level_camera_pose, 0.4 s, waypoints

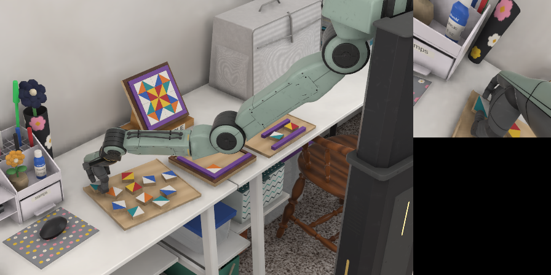R -342 1263 1738, 0 100 0, -55 0 84, 19, tips 23 29 129, 23 82 131, 8 52 84, -13 49 75. Base. Camera 1283, 0 53 85, 100 -1 0
R415816685500600500445500584019t500500500i500500500m500500500r500500500 B500500500

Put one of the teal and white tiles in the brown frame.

R419806686500600500444499583005t500504499i501495499m500500494r500501496
